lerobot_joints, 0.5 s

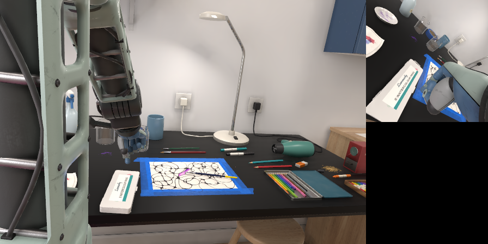R joints -38 -9 -6 139 165 -13 -169, 616 149 123, 4 -6 -100, 83 55 0, 0, tips 18 37 67, 15 41 104, 5 36 63, -9 34 56, -19 32 50. Camera 132 -314 430, 82 51 -27, 55 -83 10
{"j1.pos": -37.7, "j2.pos": -8.9, "j3.pos": -5.6, "j4.pos": 139.1, "j5.pos": 164.7, "j6.pos": -13.2, "j7.pos": -169.2, "grip.pos": 0, "thumb_x.pos": 18.0, "thumb_y.pos": 37.4, "thumb_z.pos": 67.5, "index_x.pos": 14.5, "index_y.pos": 40.5, "index_z.pos": 104.4, "middle_x.pos": 4.8, "middle_y.pos": 36.5, "middle_z.pos": 63.0, "ring_x.pos": -8.5, "ring_y.pos": 33.8, "ring_z.pos": 55.6, "little_x.pos": -18.8, "little_y.pos": 32.5, "little_z.pos": 50.3}

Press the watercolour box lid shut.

{"j1.pos": -37.9, "j2.pos": -9.2, "j3.pos": -5.8, "j4.pos": 138.9, "j5.pos": 164.8, "j6.pos": -13.8, "j7.pos": -169.4, "grip.pos": 0, "thumb_x.pos": 16.0, "thumb_y.pos": 30.4, "thumb_z.pos": 92.5, "index_x.pos": 13.5, "index_y.pos": 62.0, "index_z.pos": 109.2, "middle_x.pos": 3.8, "middle_y.pos": 40.5, "middle_z.pos": 81.0, "ring_x.pos": -8.5, "ring_y.pos": 32.8, "ring_z.pos": 66.6, "little_x.pos": -17.8, "little_y.pos": 31.5, "little_z.pos": 54.3}
